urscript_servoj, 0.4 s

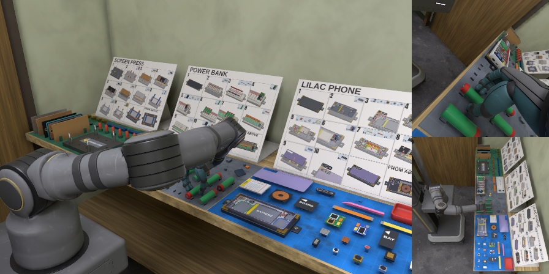R joints 77 72 79 97 -35 69 -85, 438 -75 17, 0 0 -100, 1 100 0, 31, tips 13 18 104, 18 61 105, 4 61 106. Torso joints 488. Base. Camera -184 -594 494, 74 57 -37, 60 -80 -2
servoj([1.3461, 1.2499, 1.3703, 1.7000, -0.6085, 1.2092, -1.4751])
rq_move(158)
set_thumb([0.013, 0.018, 0.104])
set_index([0.018, 0.061, 0.105])
set_middle([0.004, 0.061, 0.106])
set_torso([0.488])
set_base([0.000, 0.000, 0.0000])

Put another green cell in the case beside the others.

servoj([1.3474, 1.2504, 1.3700, 1.7024, -0.6103, 1.2069, -1.4750])
rq_move(192)
set_thumb([0.013, 0.023, 0.104])
set_index([0.018, 0.056, 0.105])
set_middle([0.004, 0.055, 0.105])
